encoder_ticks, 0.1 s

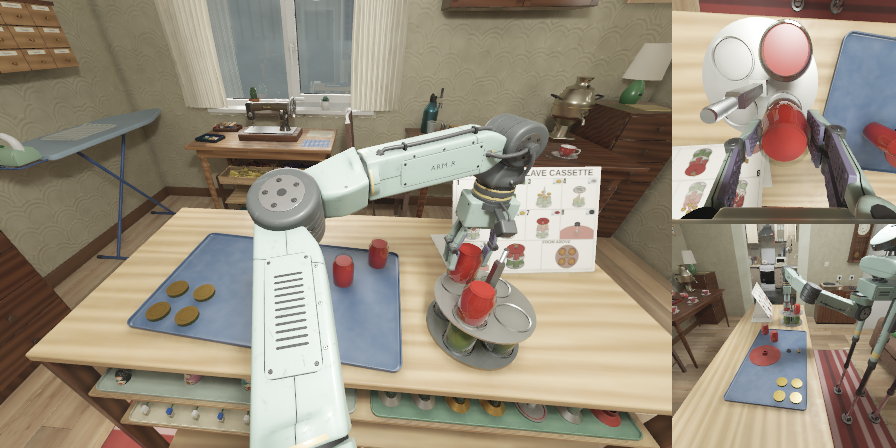R joints -22 111 80 92 -111 -99 -75, 681 -236 184, 0 0 -100, -3 100 0, 56. Torso joints 612. Base. Camera 244 6 559, 82 6 -57, 7 -100 0
1797,3307,2956,3097,784,924,1189,56,612,0,0,2048

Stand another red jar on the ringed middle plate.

1797,3301,2960,3102,790,928,1187,47,612,0,0,2048
